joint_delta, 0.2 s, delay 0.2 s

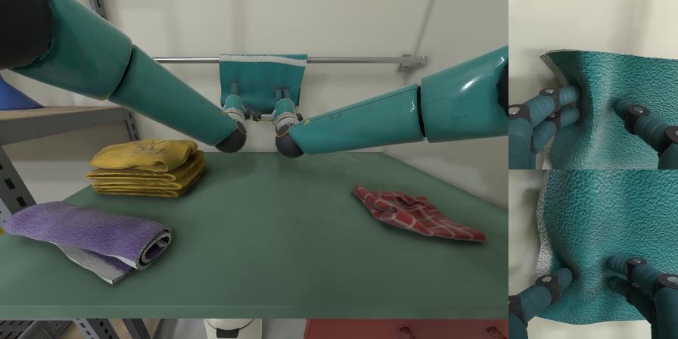R joints 79 20 -84 46 -43 -55 132, 785 -79 1044, 96 1 28, -28 0 96, 34, tips 0 -30 145, 12 21 146, -12 22 146. L joints 92 14 -116 41 -16 -61 -37, 788 52 1053, 96 0 27, -27 1 96, 33, tips 0 29 145, 12 -21 146, -12 -21 146. Torso joints 483. Base. Head 0 24. Camera 201 0 1073, 91 0 -41, 0 -100 0

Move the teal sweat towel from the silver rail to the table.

R494497501497500503500481t500512498i500491498m500491498 L507510505523512502487481t500489498i500508498m500509498 B500500500
